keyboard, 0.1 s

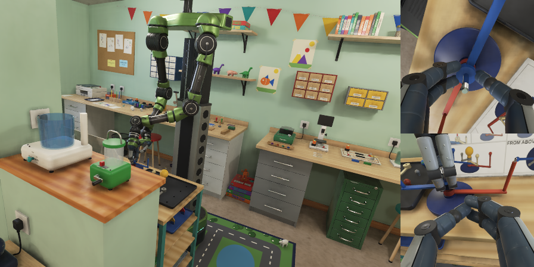R -358 614 1456, -31 37 -87, -94 0 34, 0, tips 0 -3 144, 12 5 146, -12 5 146. L -348 625 1349, 3 100 3, -10 3 -99, 19, tips 0 19 145, 12 -17 146, -12 -18 146. Base. Camera 1443, 3 29 96, 99 -11 0

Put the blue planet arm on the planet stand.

L> a1 x15
